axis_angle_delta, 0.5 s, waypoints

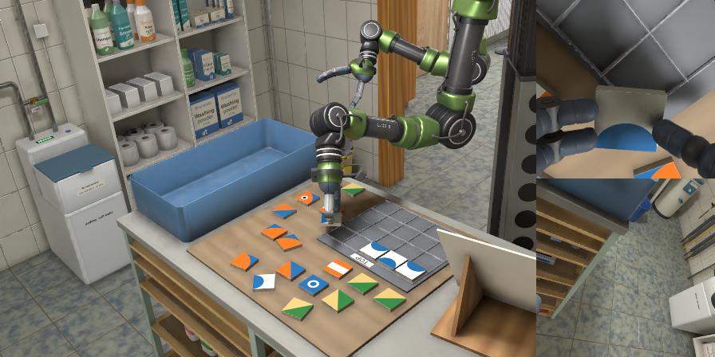R 446 -162 126, 73 46 -50, 68 -45 57, 126, tips 0 -75 146, 12 74 147, -12 74 147. L 421 485 52, 1 1 -100, -1 100 1, 36, tips 0 27 129, 12 -26 131, -12 -26 131. Base. Camera 306 1659 815, 19 -86 -48, -98 -16 -10

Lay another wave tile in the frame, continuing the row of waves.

right position: 0.0 0.0 0.0; thumb: 0.0 0.0 0.0; index: 0.0 0.0 0.0; middle: 0.0 0.0 0.0
left position: -5.9 4.7 -1.4; rotation: 0.00 0.02 1.00 44.5; gripper: 2.1; thumb: 0.0 -0.8 -0.4; index: 0.0 0.7 -0.2; middle: 0.0 0.7 -0.2
base: 0.0 0.0 0.0
